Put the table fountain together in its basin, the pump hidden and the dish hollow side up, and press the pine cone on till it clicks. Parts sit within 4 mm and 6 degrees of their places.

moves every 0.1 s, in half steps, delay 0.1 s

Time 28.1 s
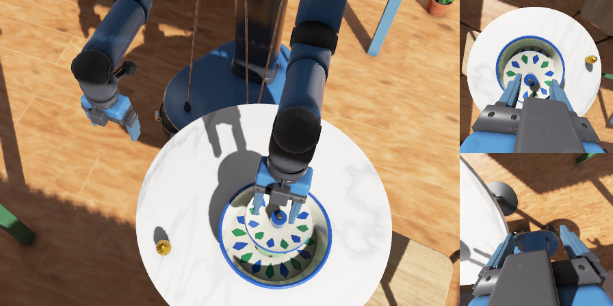C563 R435749391500600500408500539094e451704468 L522721328492596474404500526059e545697415

L398522496484516505500
L400534496484516505500
L408546499484516505500
L414558499484516507500
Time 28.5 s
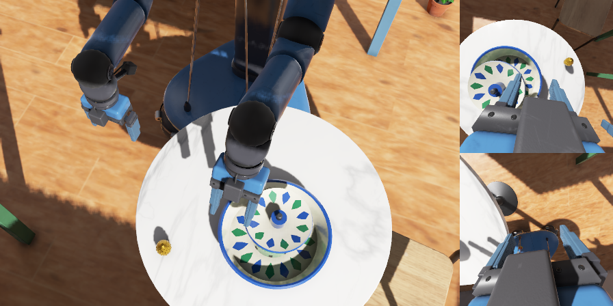C563 R435749391500600500408500539094e451704468 L500725328486592464407500537059e538698418

L418568497484516509500
L422572497484516509500
L426572499484516507500
L436564500486512507500
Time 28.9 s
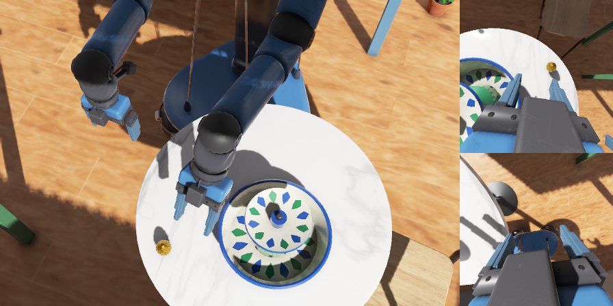C563 R435749391500600500408500539094e451704468 L482738328475586456412500548059e534699423

L450548500492508506500
L470530501496506504500
L488514500
L500506500
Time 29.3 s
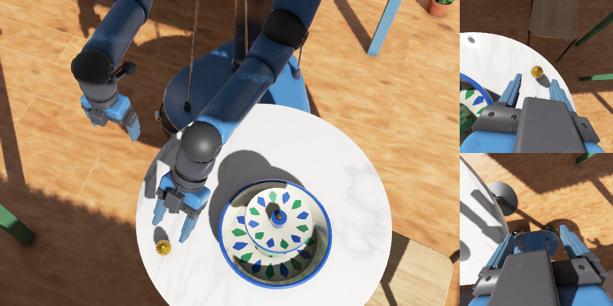C563 R435749391500600500408500539094e451704468 L470749328469582452416500554059e531699424

hold
hold
hold
L494520488500498500493
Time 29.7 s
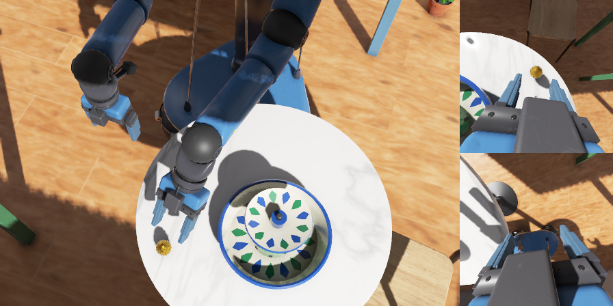C563 R435749391500600500408500539094e451704468 L470749328468582452416500555059e531699424

L487540476
L481550471
L481552471498500498500
L487538478
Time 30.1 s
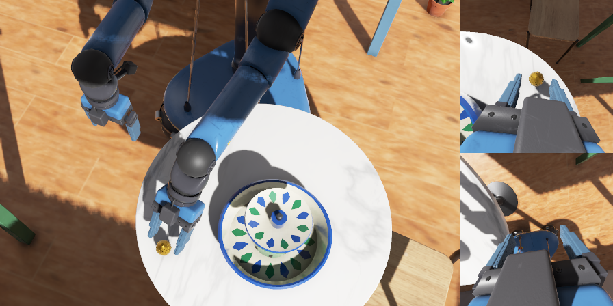C563 R435749391500600500408500539094e451704468 L467758323469582452416500554054e528694418

L492522488500500500460
L498512496500500500460
L500504498500500500462
hold
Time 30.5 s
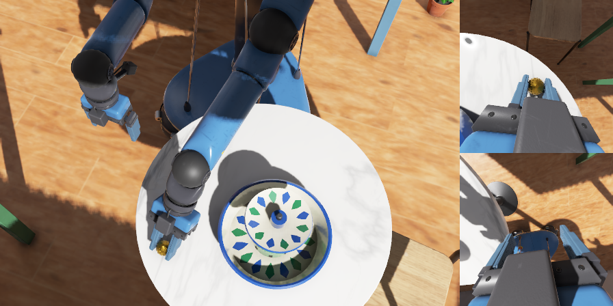C563 R435749391500600500408500539094e451704468 L465762320469582451416501554032e524688412

hold
hold
L502500500
L506482500
L514456503
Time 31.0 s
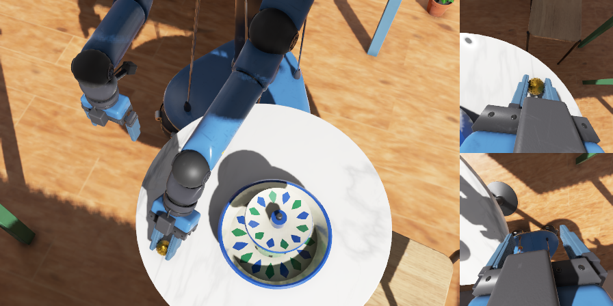C563 R435749391500600500408500539094e451704468 L465762320469582451416501554032e524688412

L536438507
L558430510
L570428511
L576430511
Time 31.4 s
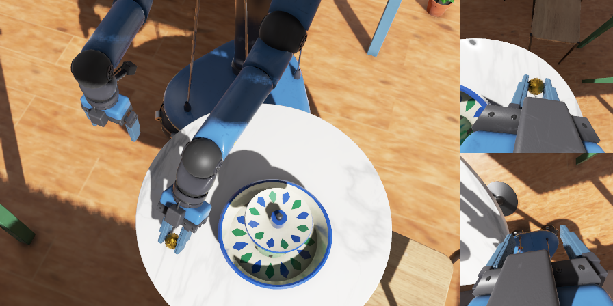C563 R435749391500600500408500539094e451704468 L473749321469582451416501554032e531696419

L576430511
L574430511
L574430511
L578434511
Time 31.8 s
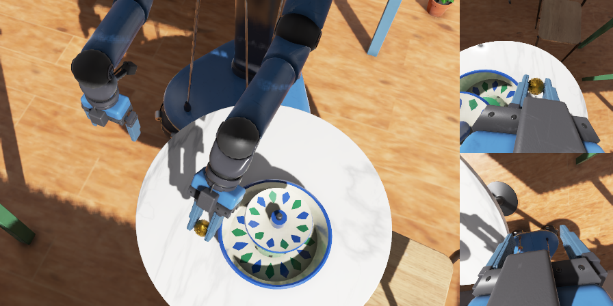C563 R435749390500600500408500539094e451704468 L490733323469582451416500554032e540701424

L584444511
L592456513
L596470514
L594480513
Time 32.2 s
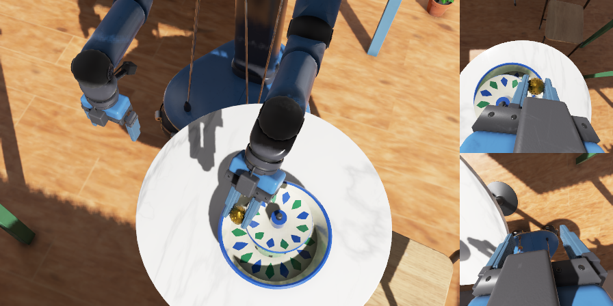C563 R435749391500600500408500539094e451704468 L508721326469582451416501554032e547703425

L578490511
L558496508
L530500505
hold
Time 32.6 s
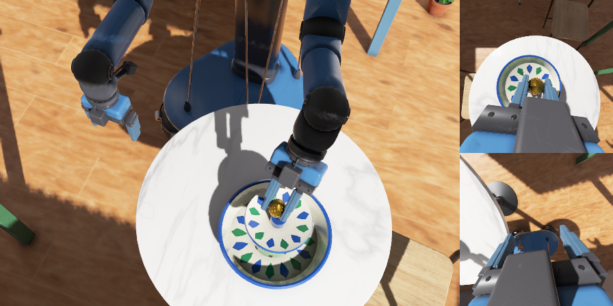C563 R435749391500600500408500539094e451704468 L525718328469582451416500554032e553705428

hold
L500502500
hold
hold
hold
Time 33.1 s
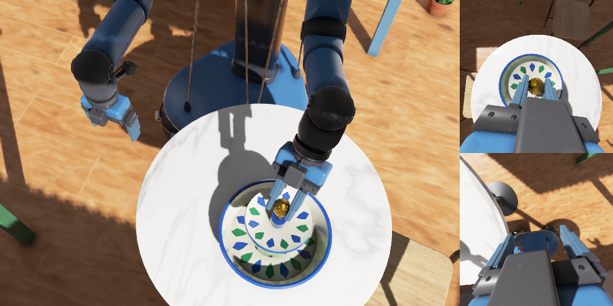C563 R435749391500600500408500539094e451704468 L526718328469582451416501554032e553705428

L500512498
L500524496
L502524498
L502520500
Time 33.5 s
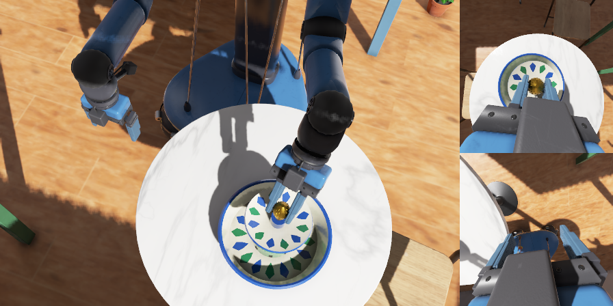C563 R435749391500600500408500539094e451704468 L526721327469582452416501554032e553705428

L500518500
L500518502
hold
hold
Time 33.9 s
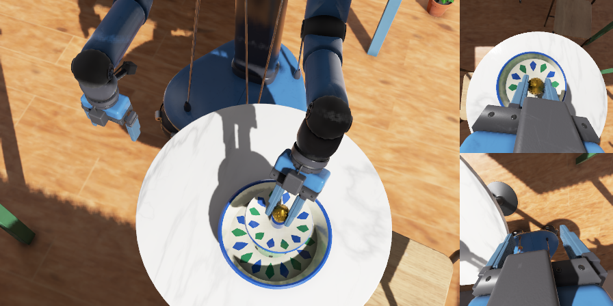C563 R435749391500600500408500539094e451704468 L526724327469582451416501554032e554706430

L500506500
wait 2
L500514500
L500520500
L500526502
L500530500502500500500
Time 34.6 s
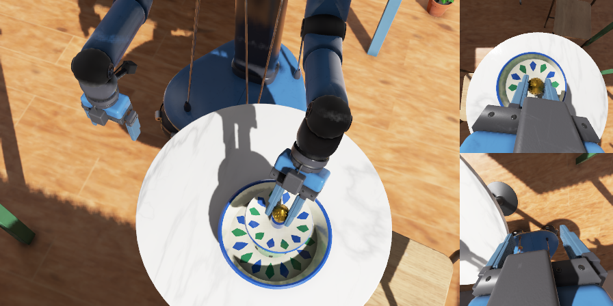C563 R435748391500600500408500539094e451704468 L526724327469581450416501554032e554706430

L502532500
hold
hold
L500534500
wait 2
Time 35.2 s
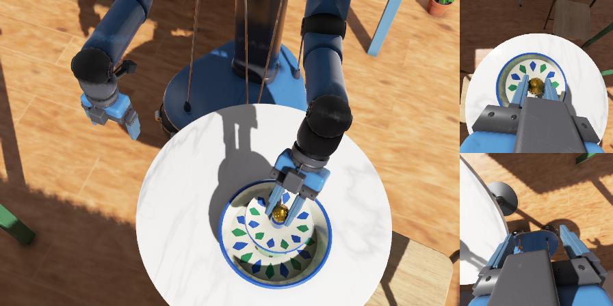C563 R435748391500600500408500539094e451704468 L526724327468580449416501554032e554706431

hold
L502518500
L502506500506500498523
L500502498
hold
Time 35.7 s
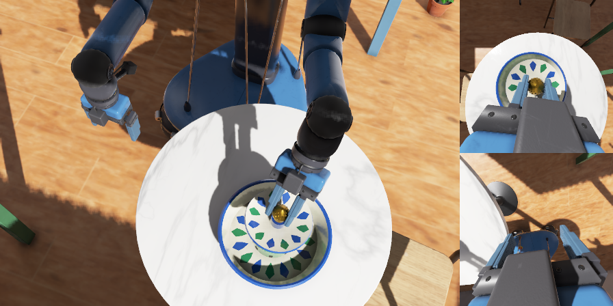C563 R435749391500600500408500539094e451704468 L526724327469581451416500554032e554706430

hold
hold
hold
L500498500
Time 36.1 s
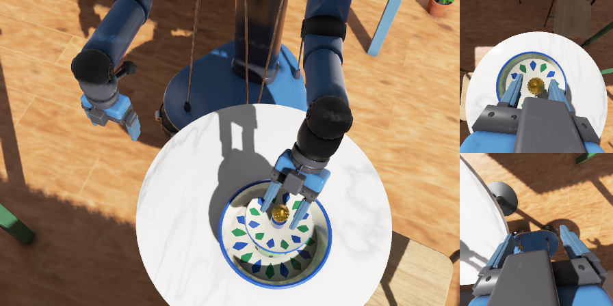C563 R435748391500600500408500539094e451704468 L526724327469582451416500554055e554706430

L500482500
L500460500
L500440504
L501432514
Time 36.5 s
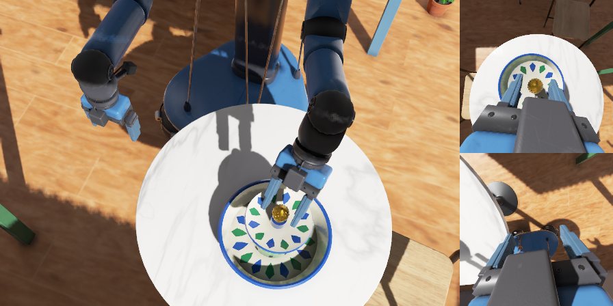C563 R435749391500600500408500539094e451704468 L526718327469582451416500554055e554705428

L509446540
L514466565502500502500
L515478581
L515482583
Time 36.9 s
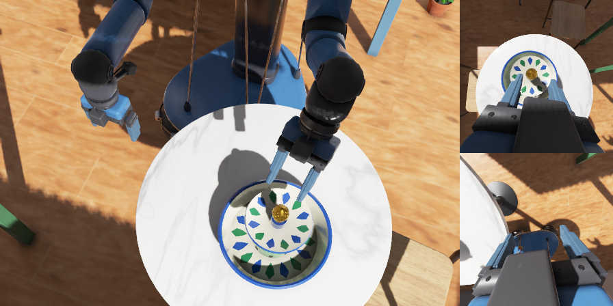C563 R435749390500600500408500539094e451704468 L529707338469582451416500554055e554706429

L511486568
L508492548
L505498524
L502502508
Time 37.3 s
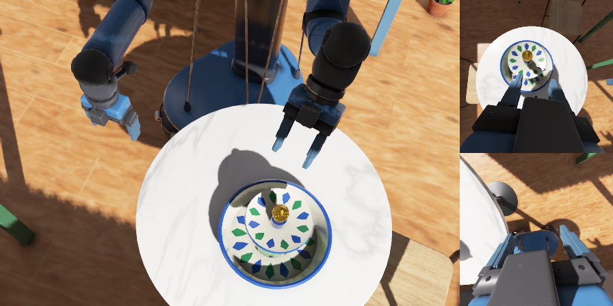C563 R435748391500600500408500539094e451704468 L531704351469582451416500554055e556709438

hold
hold
L500502500
hold
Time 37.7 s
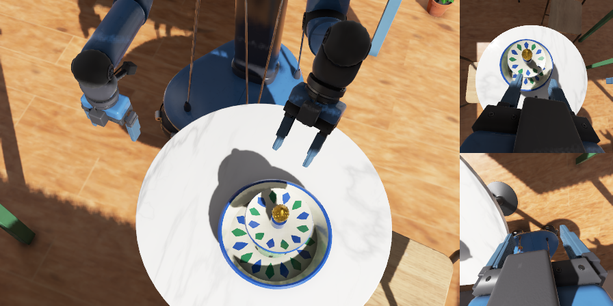C563 R435749391500600500408500539094e451704468 L531704351468582452416499554055e556710439

hold
hold
hold
hold
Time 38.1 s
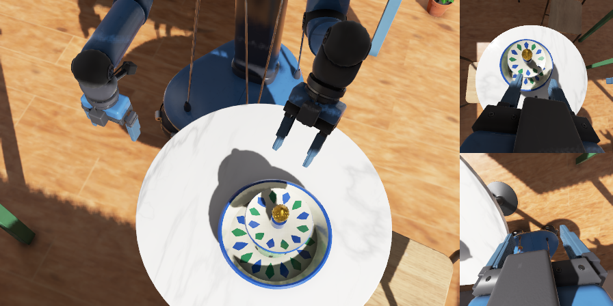C563 R435749391500600500408500539094e451704468 L531704351468582452416499554055e556710439

done
